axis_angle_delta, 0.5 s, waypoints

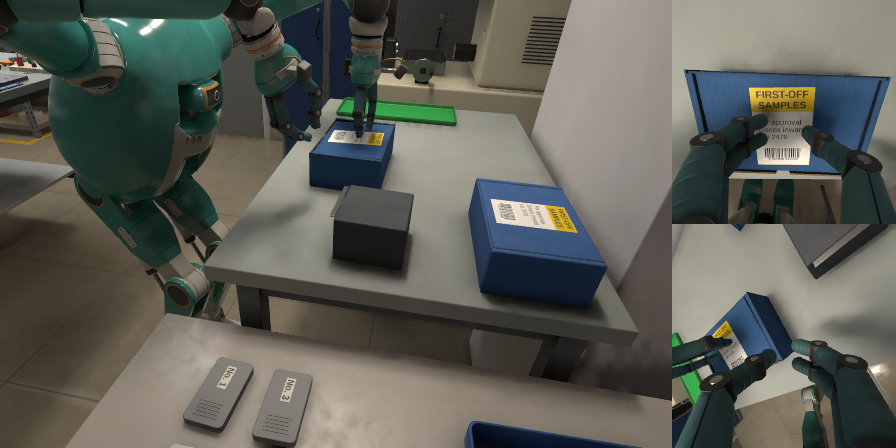R 507 -180 996, 30 33 -89, -34 -84 -43, 16, tips 0 -17 146, 12 16 146, -12 16 147. L 559 -7 953, 1 2 -100, 10 -100 -2, 37, tips 0 28 145, 12 -26 147, -12 -26 147. Base. Camera 793 -833 1246, -27 80 -54, 94 34 3

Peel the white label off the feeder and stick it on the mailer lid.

right position: 2.2 -6.2 0.4; rotation: -0.50 -0.11 0.86 30.5; gripper: 1.6; thumb: 0.0 0.0 0.0; index: 0.0 0.0 0.1; middle: 0.0 0.0 0.0
left position: -1.0 -0.1 -1.4; rotation: 0.06 0.95 0.31 0.2; gripper: 3.6; thumb: 0.0 -0.1 0.0; index: 0.0 0.0 0.0; middle: 0.0 0.0 0.0
base: 0.0 0.0 0.0
